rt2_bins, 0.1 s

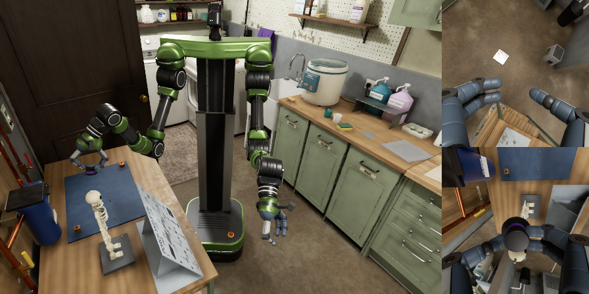R 589 -469 420, 29 -11 -95, -54 80 -26, 26, tips 0 -21 128, 12 22 130, -12 21 130. L 843 251 367, 44 30 -85, 82 -52 24, 40, tips 0 29 129, 12 -28 131, -12 -28 130. Base. Camera 1363 72 1069, -83 -2 -55, -4 100 2

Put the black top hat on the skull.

0 146 136 131 133 141 134 233 128 128 128 128 128 128 128 128 128 128 128 128 128 128 128 174 128 128 128 128 128 128 128 128 128 128 128 128
